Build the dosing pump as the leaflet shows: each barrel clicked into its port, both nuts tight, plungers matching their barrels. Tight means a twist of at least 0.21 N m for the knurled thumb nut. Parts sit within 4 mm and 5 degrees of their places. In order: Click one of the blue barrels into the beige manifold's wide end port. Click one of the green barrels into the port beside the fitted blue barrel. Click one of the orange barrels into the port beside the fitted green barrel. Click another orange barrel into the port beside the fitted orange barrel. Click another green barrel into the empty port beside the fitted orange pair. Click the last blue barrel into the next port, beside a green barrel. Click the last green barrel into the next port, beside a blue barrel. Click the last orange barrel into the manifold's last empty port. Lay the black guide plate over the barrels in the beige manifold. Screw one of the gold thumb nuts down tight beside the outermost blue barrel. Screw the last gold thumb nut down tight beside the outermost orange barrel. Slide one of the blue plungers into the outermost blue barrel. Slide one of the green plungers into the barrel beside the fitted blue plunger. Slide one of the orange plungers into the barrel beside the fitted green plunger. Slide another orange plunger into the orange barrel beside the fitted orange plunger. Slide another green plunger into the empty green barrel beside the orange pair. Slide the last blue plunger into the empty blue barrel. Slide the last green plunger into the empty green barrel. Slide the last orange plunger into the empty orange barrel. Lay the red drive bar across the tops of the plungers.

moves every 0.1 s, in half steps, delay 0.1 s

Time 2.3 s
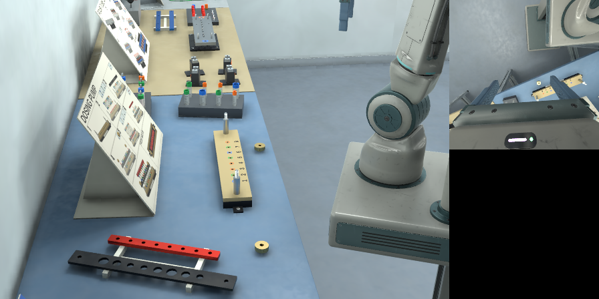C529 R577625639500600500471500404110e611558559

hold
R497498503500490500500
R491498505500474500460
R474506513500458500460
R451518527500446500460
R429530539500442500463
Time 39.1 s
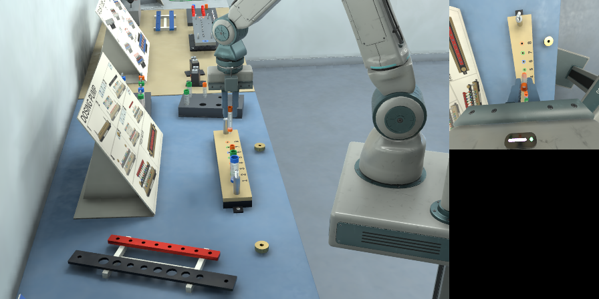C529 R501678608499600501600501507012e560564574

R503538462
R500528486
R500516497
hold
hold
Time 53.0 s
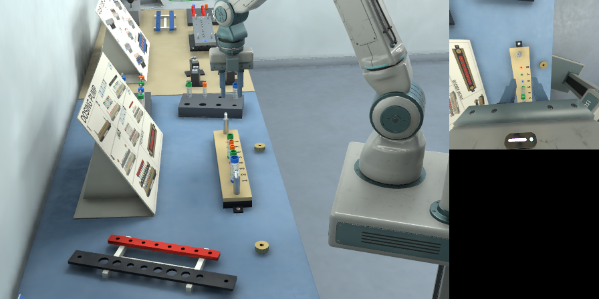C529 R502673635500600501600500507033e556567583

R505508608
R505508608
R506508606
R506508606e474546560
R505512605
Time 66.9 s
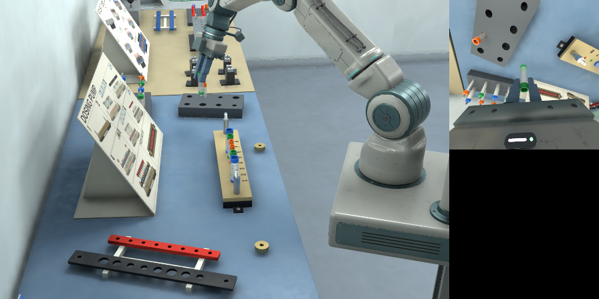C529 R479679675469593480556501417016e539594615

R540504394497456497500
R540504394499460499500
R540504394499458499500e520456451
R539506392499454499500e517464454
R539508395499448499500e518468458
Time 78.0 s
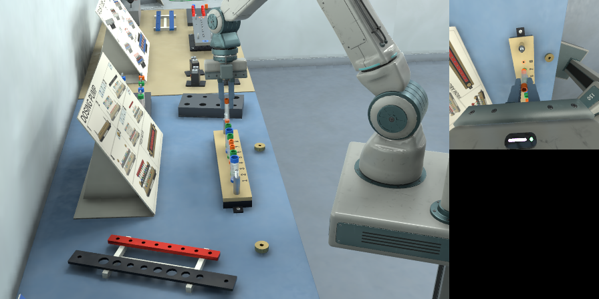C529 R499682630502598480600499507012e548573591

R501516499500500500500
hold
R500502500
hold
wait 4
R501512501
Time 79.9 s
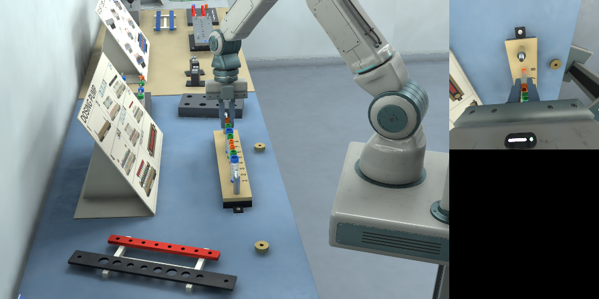C529 R499695630501598480600500507012e543578595

R501500499
hold
hold
R500498500499500499513
hold
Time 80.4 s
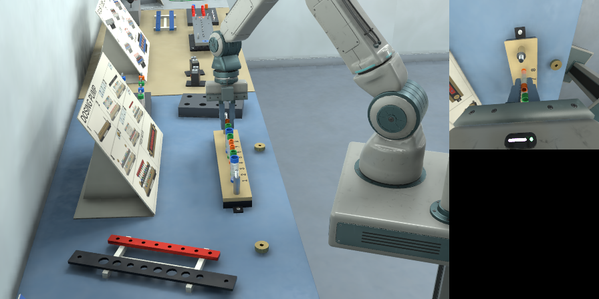C529 R499696630501598480600500507012e543578595

hold
hold
R500496500
R500480500
R500460500
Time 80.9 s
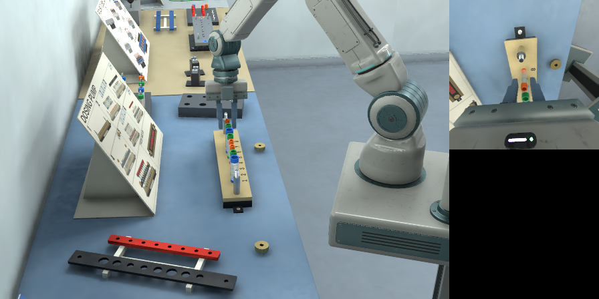C529 R499695630502598480600500507025e542578595

R499430496
R496408490
R491412467501492501500
R482434440503482503533
R473472416503476503500
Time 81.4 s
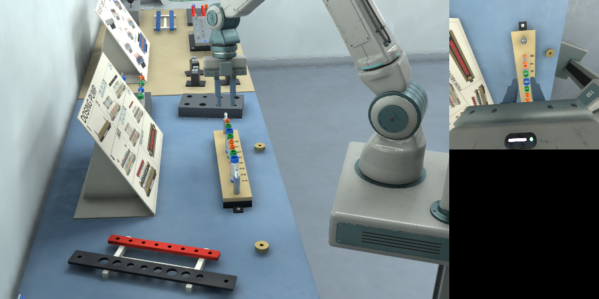C529 R498675625502598481599501511025e551571589

R471504401503474503500
R469518397503472503500e494496459
R470518394503472503500
R470518394503472503500
R468520396503472503500
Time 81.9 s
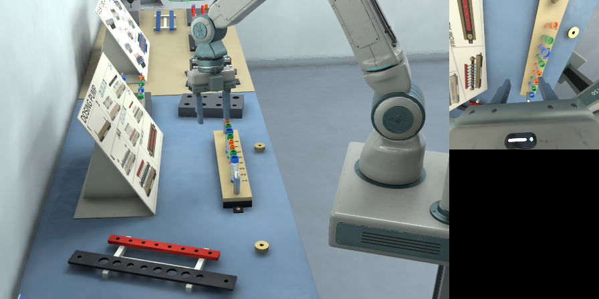C529 R490676598503599485593502536058e553568578

R468520396503472503500
R468518396503472503500
R468518396504472504500
R468518396504472504500
R468520396503472503500
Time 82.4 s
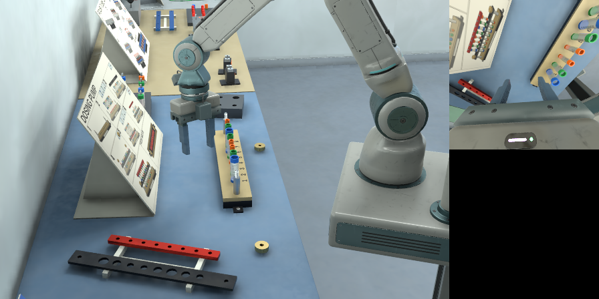C529 R481681570504599489581503559058e548569569

R468520396503472503500e472518455
R469518397504472504500
R470518394504472504500
R468518396503472503500
R468518396503472503500
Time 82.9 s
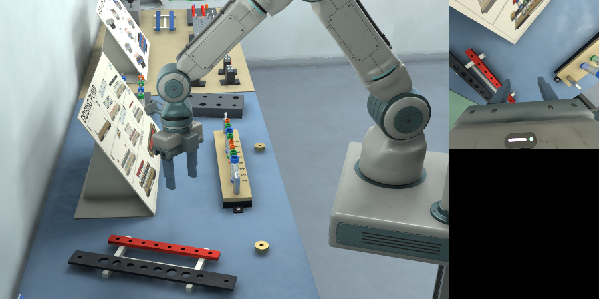C529 R473687542504600494562503578058e540574558

R470518394504472504500
R471520396504472504500e472536444
R468520396503474503500e471540442
R468522396503474503500e469546444
R471532401504472504500
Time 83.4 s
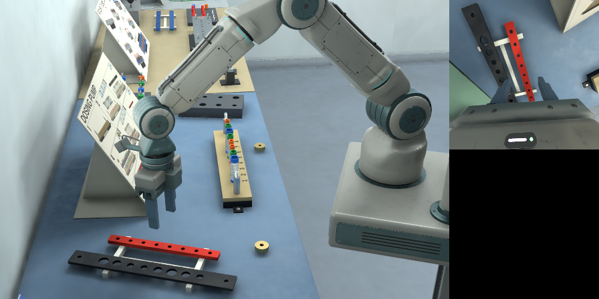C529 R464692514502600498541501591058e532584544

R475542411504472504500
R484546441
R492542474499494501500
R497528497499498501500
R499516501
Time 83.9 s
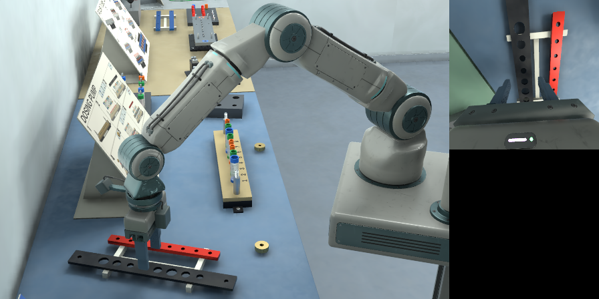C529 R459702498501600500526500597058e524597533

hold
hold
hold
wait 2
R503514500
R504526499500502500500
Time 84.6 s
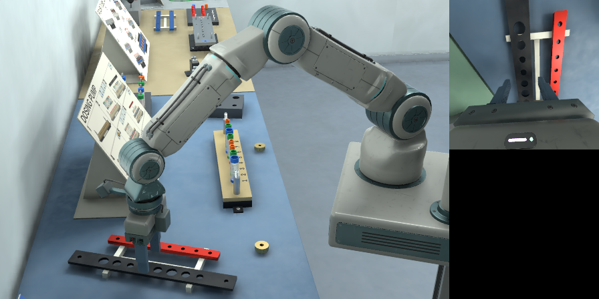C529 R459704498500600500526500597058e524597533

R503532500
R500528500
R500520500
R500512500
hold
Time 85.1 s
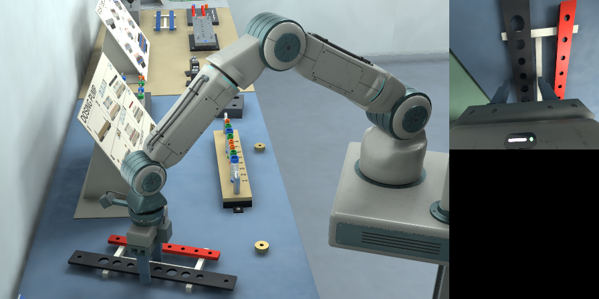C529 R460711498500600500527500596058e522601532

hold
R500498500500500500460
R500500500500500500460
R500500500500500500461
hold
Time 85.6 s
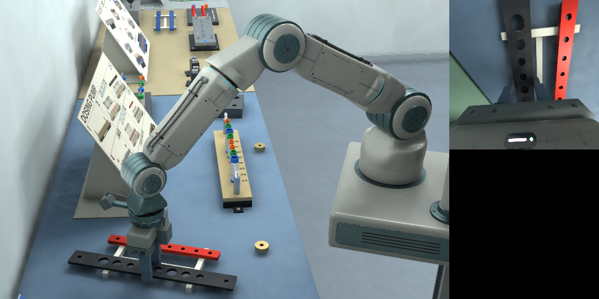C529 R460711498500600500527500596040e521601532

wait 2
R500482500
R501460501
R505428506e527460508
R512410510500504500500
R521424519500522500500
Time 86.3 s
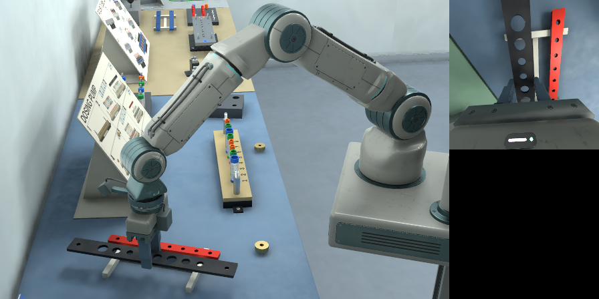C529 R460701499500600500527500596040e524597533

R527452526500542500500
R537476537500556500500
R547486544500562500500
R552490553500566500500
R549492555500568500500
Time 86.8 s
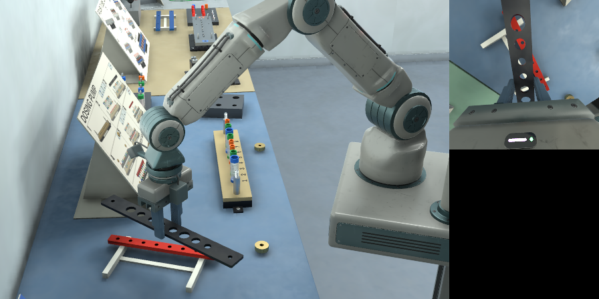C529 R470691508500600500567500575040e535584537

R546492555500566500500e542466504
R543492555500566500500
R539492556500566500500
R535492558501566499500
R529492555501566499500
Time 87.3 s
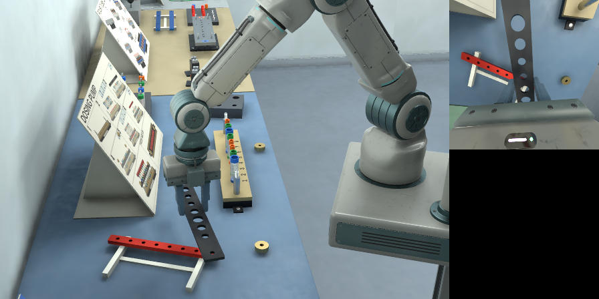C529 R482690522500600500598500520040e546575539

R527492552500566500500
R521492552500566500500
R518494552500566500500
R515494551500566500500
R512492551500566500500
